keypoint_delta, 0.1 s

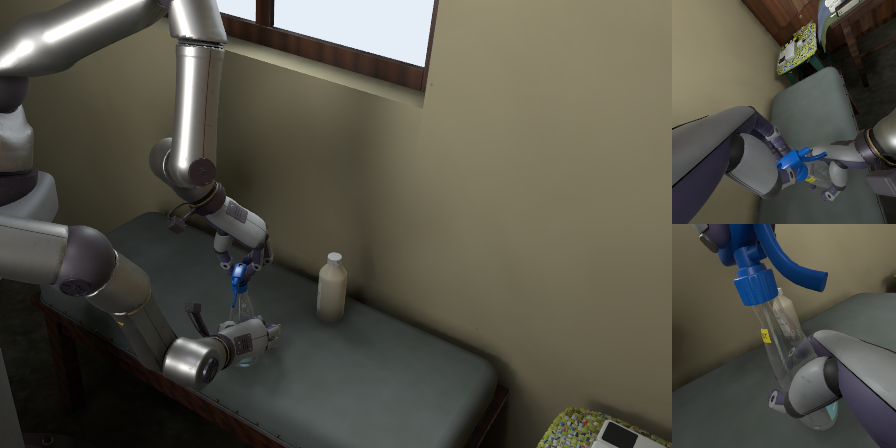R -131 936 1075, -27 55 79, 94 0 33, 39, tips 22 38 136, 24 71 139, 6 116 138, -18 116 134. L -120 763 1033, -6 98 18, -100 -7 4, 13, tips 17 -36 136, 24 -65 139, 5 -67 138, -12 -58 134. Camera 989, 4 53 85, 100 -7 0

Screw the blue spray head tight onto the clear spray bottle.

R500500500514500504486500495t501514496i499490498r500500500 L500500502513501499488499500t506463483i498526488m500514493r500500500
